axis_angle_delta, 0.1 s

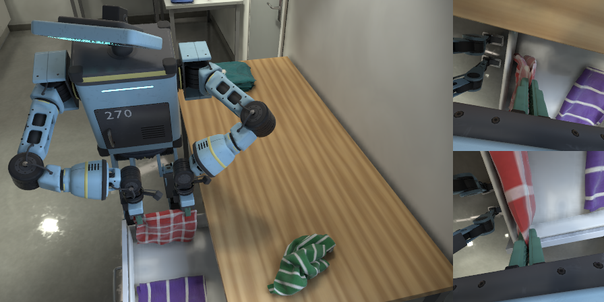R 341 -26 818, -1 0 -100, 100 2 -1, 4. L 340 152 821, -1 1 -100, 100 2 -1, 4. Base. Camera 1283 109 1893, -75 15 -64, 20 98 0

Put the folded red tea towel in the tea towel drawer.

right position: 1.7 0.0 -2.0; rotation: -0.05 1.00 0.00 2.1; gripper: 0.0
left position: 1.8 0.1 -2.0; rotation: -0.26 0.96 0.00 2.2; gripper: 0.6
base: 0.0 0.0 0.0
